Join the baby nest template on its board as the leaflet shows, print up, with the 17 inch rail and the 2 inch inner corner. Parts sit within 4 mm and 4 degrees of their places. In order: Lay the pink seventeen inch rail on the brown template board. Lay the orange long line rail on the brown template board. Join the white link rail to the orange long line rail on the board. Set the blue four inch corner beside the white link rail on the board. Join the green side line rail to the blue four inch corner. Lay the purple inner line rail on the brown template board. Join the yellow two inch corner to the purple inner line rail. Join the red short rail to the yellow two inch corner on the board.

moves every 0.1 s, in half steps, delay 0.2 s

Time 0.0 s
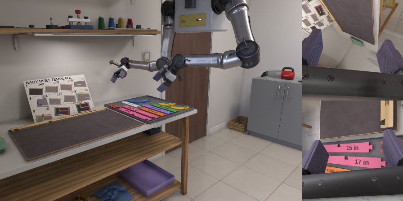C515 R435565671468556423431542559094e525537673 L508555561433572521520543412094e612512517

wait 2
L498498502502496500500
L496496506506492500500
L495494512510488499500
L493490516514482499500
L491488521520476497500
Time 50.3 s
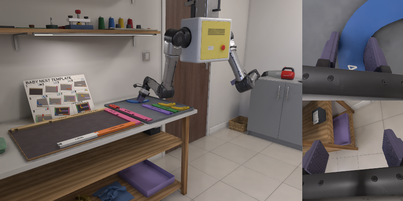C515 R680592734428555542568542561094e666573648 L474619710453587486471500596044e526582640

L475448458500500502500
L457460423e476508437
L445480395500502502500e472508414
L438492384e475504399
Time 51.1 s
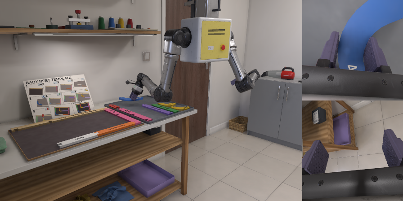C515 R680592734428555542568542561094e666573648 L460607683452587487472499596044e519584618

L444498379502502502500e492476400
L446500377500502504500e496472400
L446500377e498468404
L448500377500502502500e500464408
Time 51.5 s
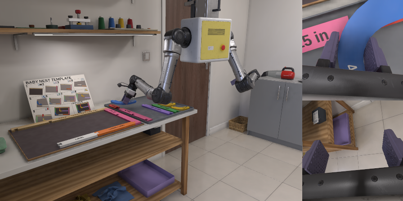C515 R680592734428555542568542561094e666573648 L448607658450586489474497597044e517580596

L448498377502502502500e502460412
L452498375502502502500e505456418
L454498375500502504500e507456423
L454500377500502504500e505454430
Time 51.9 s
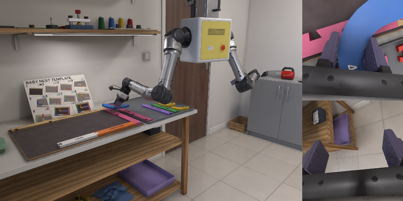C515 R680592734428555542568542561094e666573648 L435607628448585491476496597044e516570572

L456500375
L456498375500502502500
L458498374
L460498372502502504500
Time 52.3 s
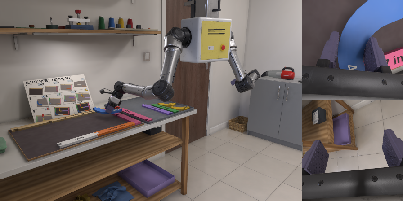C515 R680592734428555542568542561094e666573648 L425607602447584492477495597044e517560558

L462498372502502504500
L464500372
L464498372500502502500
L464498372500502502500e476446465
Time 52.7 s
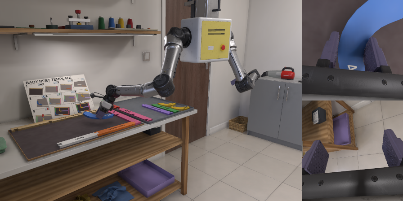C515 R680592734428555542568542561094e666573648 L417607578445583494479493598044e517553551

L466498372500502502500
L470498374500502502500
L472498382502502502500
L478500401
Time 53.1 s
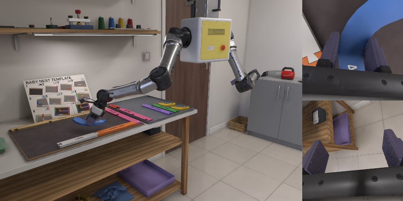C515 R680592734428555542568542561094e666573648 L410607551444583495481493598044e512542544

L483500423500500502500
L491500452
L497500480
hold
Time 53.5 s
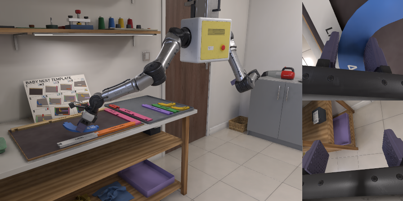C515 R680592734428555542568542561094e666573648 L404607530443582497482491598044e505536543

hold
B500501500
B499508500
L500500500 B497521500
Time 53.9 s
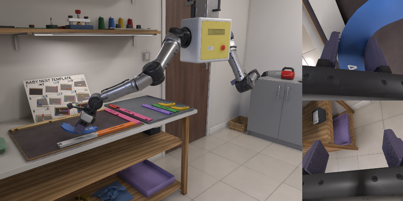C515 R680592734428556542568542561094e666573648 L404607527443582496482492598044e504536544

B495535500
B494547500
B492556500
B491561500
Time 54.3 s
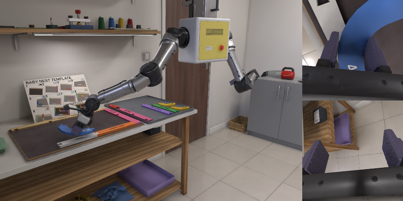C515 R675592729428556542568542561094e660573643 L399607523443582496482491598044e498537539

L500498496500502500500 B492560500
B493556500
B494548500
B495537500
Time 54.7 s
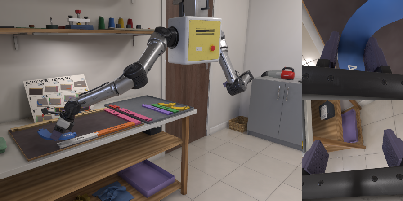C515 R655592712428556542568542561094e641573626 L379607505443582497482492598044e479537523

L506504504 B497523500
B499509500
hold
hold
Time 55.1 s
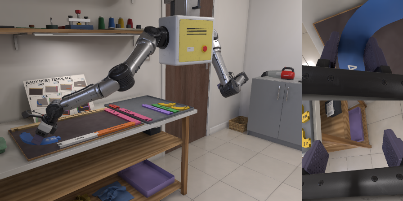C515 R641592701428555542568542561094e628573615 L366606494443582497483492598044e466537512

hold
hold
hold
L500500500
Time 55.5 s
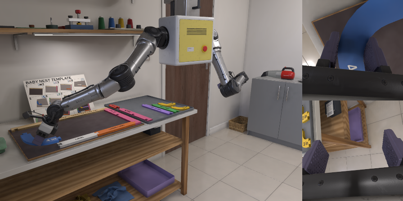C515 R642592702428556542568542561094e629573616 L367607495443582497482492598044e467537512

hold
hold
L498502500
L498514500
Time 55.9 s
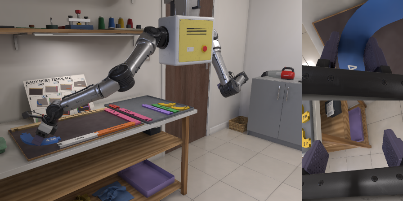C515 R642592702428556542568542561094e628573615 L366607495443582497482491598044e466537512

L496524502
L496526502
L498522502
L500514500
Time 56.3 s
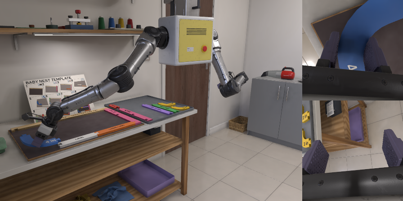C515 R642592701428556542568542561094e628573615 L366610495443582497483491598044e464539514

L500510498
L504506494
L508504493
L510502497
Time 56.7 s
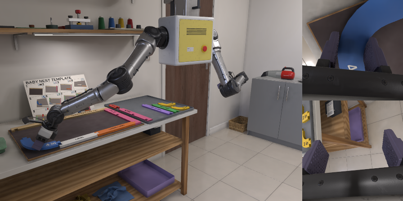C515 R642592701428556542568542561094e628573615 L366613495443582497482491598044e464540515

L510502501
L506508504496500494500
L502512504491500491500
L496512504491500489500
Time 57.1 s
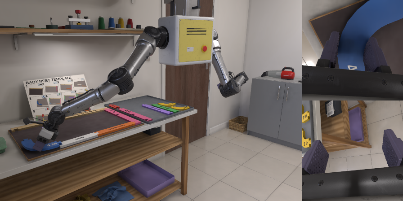C515 R642592701428556542568542561094e628573615 L368614495443582497482492598044e465540515

L496512502493500488500
L498510502495500490500
hold
L500504500
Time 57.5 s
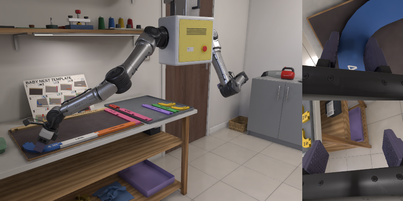C515 R642592701428555542568542561094e628573615 L367617495450586492482499598044e461540516

L500502500498500498500
hold
hold
L500502498500500498510
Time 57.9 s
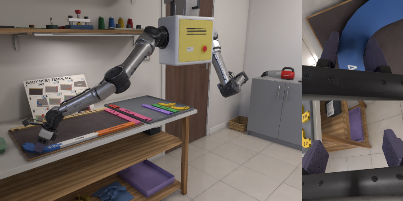C515 R642592701428556542568542561094e628573615 L367617495451587491482500598044e461540516

L500502498500500498506
hold
hold
L500496500
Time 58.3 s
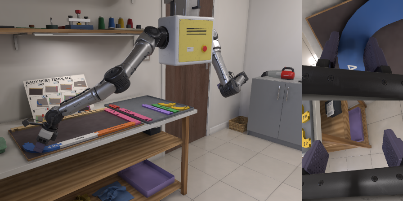C515 R642592702428555542568542561094e628573615 L367617495451587492482499598048e460540517

L500478502
L502458506
L508446532500504500500
L516448563500508500500e546488471
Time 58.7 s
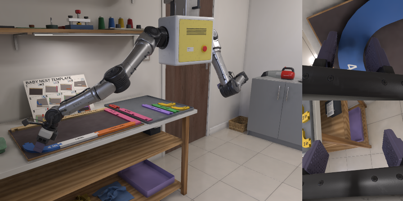C515 R642592702428555542568542561094e628573615 L367615495452587491482500598050e461538516

L526466599500512500500e551510485
L536488620500514500500e554540503
L540498630500516500500e547546511
L543500632502516500500
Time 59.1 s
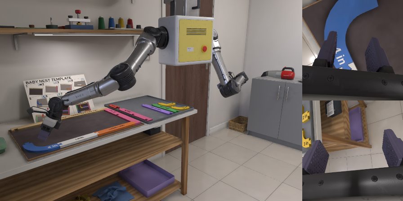C515 R642592701428555542568542561094e628573615 L370605507451587493487500599050e469536510

L544500629502516500500
L548502627502516500500
L554502627500518498500
L560502626500518498500
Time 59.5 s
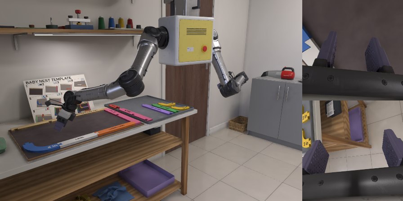C515 R642592701428556542568542561094e628573615 L381605537451587499499500600050e479545512

L562502624502518500500
L566502620502518500500
L570502618500518498500
L574502616500518498500e510528523
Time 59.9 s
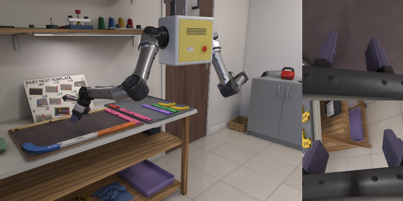C515 R642592701428556542568542561094e628573615 L394605563451587506512500599050e484552516

L577502613502518498500
L581502607502518498500
L585500605500518500500
L589500603500518500500
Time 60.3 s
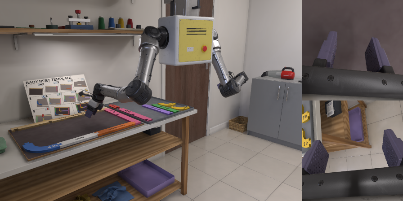C515 R642592701428556542568542561094e628573615 L410605587453588512525500597050e487558522

L593502600500518498500
L596502596500518498500e521536543
L598500592500518498500e525534542
L602500588500518498500e531534546
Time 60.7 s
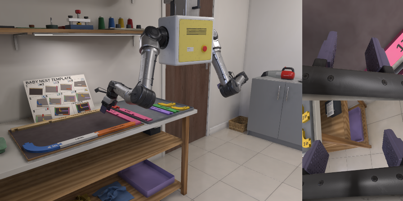C515 R642592701428556542568542561094e628573615 L427605606455588517536500593050e491565529

L606500585500518498500e539534550
L608500583500516500500e543532549
L611502579502516500500
L613502573502518498500
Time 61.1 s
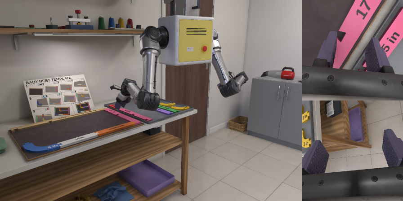C515 R642592701428556542568542561094e628573615 L451605627459588523549501587050e500574542

L617500569500518498500
L617500567500516498500
L620500564500516498500e555512545
L622502560500518500500e553508541
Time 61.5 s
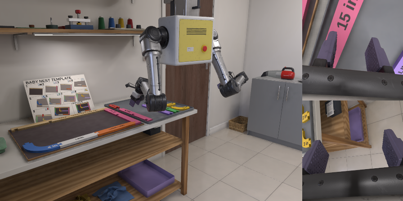C515 R642592701428556542568542561094e628573615 L472605640462588527558500581050e509577549

L622500554500518500500e555502539
L623502550500516498500e557498538
L617508547500514498500e552494533
L605518539500514500500e544494527
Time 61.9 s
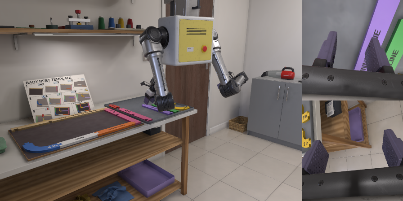C515 R642592701428556542568542561094e628573615 L498605653465588532568500574050e521579558

L584524529500510500500e531496520
L559524518500508498500
L531516510
hold
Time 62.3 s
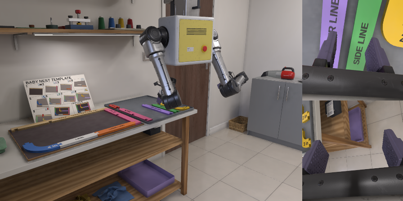C515 R642592702428556542568542561094e628573615 L520608661468588534574501567050e530578564

hold
hold
L492522507
L489542511
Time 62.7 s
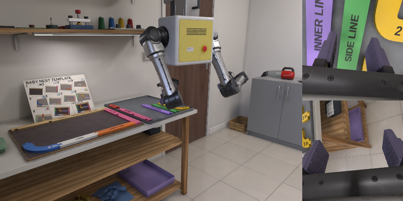C515 R642592701428555542568542561094e628573615 L524610663470589535575500566050e531578565

L489544511
L496530504
L500516500
hold
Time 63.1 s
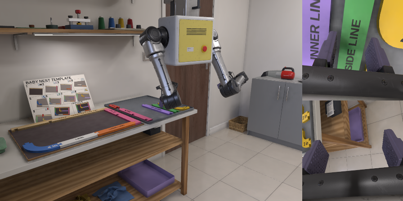C515 R642592702428555542568542561094e628573615 L522618665470589535575500566050e529579567

hold
hold
L500500500500500500460
L500500500500500500460
L500500500500500500460
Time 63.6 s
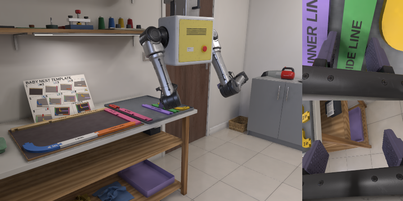C515 R642592701428556542568542561094e628573615 L523619665470589535575500566050e529579567

hold
hold
L500500500500500500460
L500500500500500500490
L500500500500500500490
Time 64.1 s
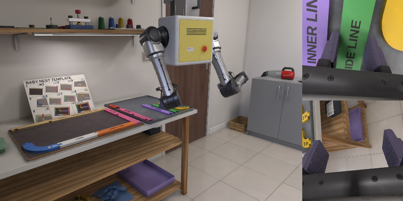C515 R642592701428555542568542561094e628573615 L523619665470589535575500566043e529579567

L500490500500500500490
L500468500
L484452497
L453448489502498500500
L418460477e457508481
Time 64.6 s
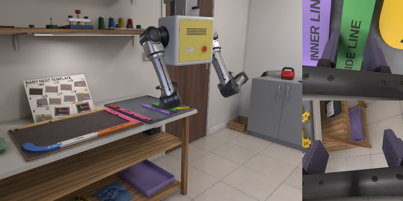C515 R642592701428555542568542561094e628573615 L522614664470589535576500565043e530578567

L392478469e434510472
L377492464502498500500e424508467
L377498460e421504461
L379500456502498500500e419500457
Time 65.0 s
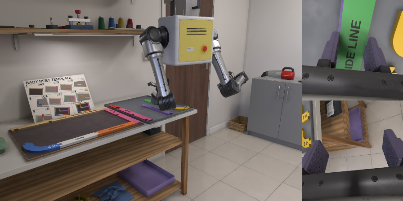C515 R642592701428555542568542561094e628573615 L504608659470588536575499566043e522580563

L381500454502498500500e419492453
L381500450502498500500
L382500445502498498500
L384500441
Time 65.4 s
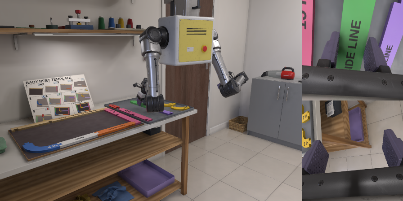C515 R642592701428555542568542561094e628573615 L478608650470588537574497567043e505580554

L386498439502498500500
L388500435502496500500
L391500431
L393500427502498500500
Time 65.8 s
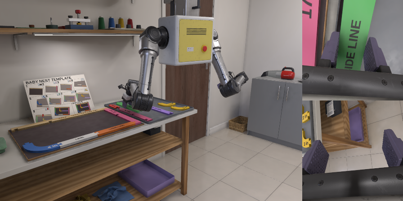C515 R642592701428555542568542561094e628573615 L454608638471588538573495568043e488574543

L393498425502498500500
L397500422
L401500420502498500500
L402500416502496500500
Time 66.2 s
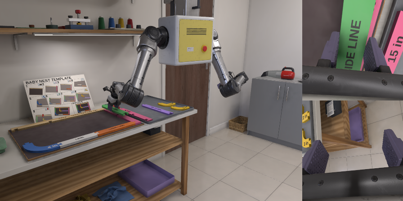C515 R642592701428555542568542561094e628573615 L431608623471588538572494569043e475562530

L404498412
L408498410502498498500
L412500407502498498500
L414500403
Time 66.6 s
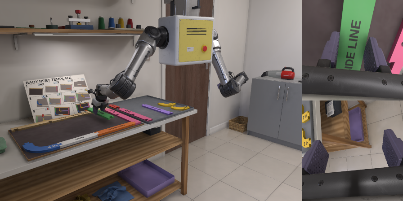C515 R642592701428555542568542561094e628573615 L410608605471587539571492570043e466548520

L415500401502498500500
L419500399
L421498397502496500500e492478493
L425498397e504506500
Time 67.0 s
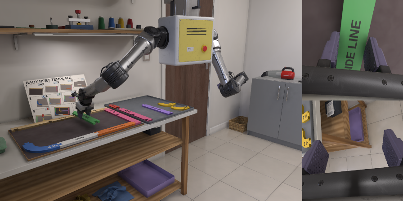C515 R642592701428555542568542561094e628573615 L392608584471587540570490571043e458534514

L431502394502498498500e500514506
L435502396
L437498400502498500500
L450498413
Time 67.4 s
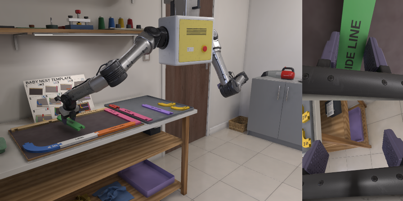C515 R642592702428556542568542561094e628573615 L376608562471587541569489572043e457531513

L464500432500498500500
L477502459
L489500483
hold
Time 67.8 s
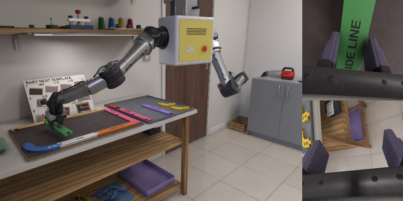C515 R642592701428556542568542561094e628573615 L366607545471586542568488572043e454535517

hold
hold
B499503499
B498513495
B497527490
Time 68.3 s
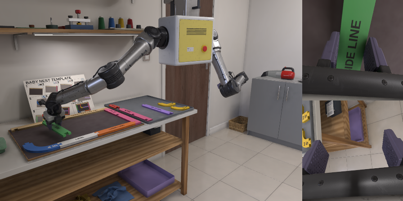C515 R642592701428556542568542561094e628573615 L366607544471586541568488573043e454535517

L492496497500500500500 B494542485
B492552482
L498496494 B491559479
B489561478
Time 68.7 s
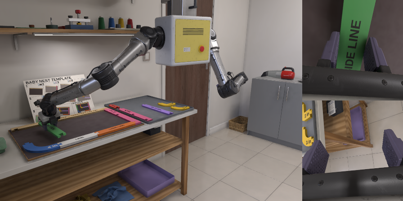C515 R637592693429556544569542559094e621573607 L357608543472586542570488571043e444535513

B488559478
B489553481
B491543484
B493531488
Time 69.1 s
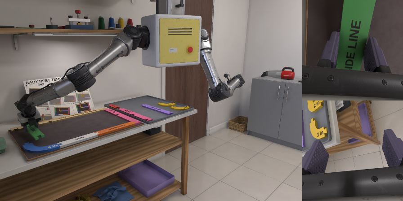C515 R623592670432556548573542554094e602573585 L334607538475586544574488566043e419535503

B495517494
hold
hold
hold
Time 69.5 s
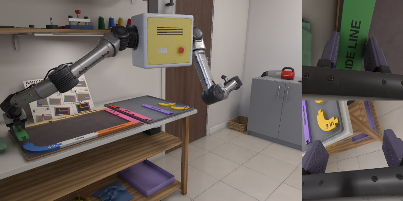C515 R614592657434555551575542552094e590573573 L320607535476586545576488563043e404535498

hold
hold
hold
hold
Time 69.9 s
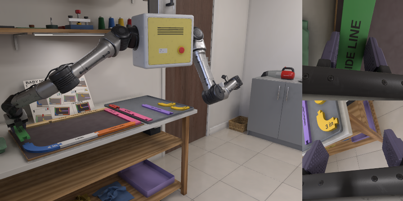C515 R615592658434555550575542552094e591573574 L321608536476586545576488564043e405535498

hold
hold
L500510502
L501522508
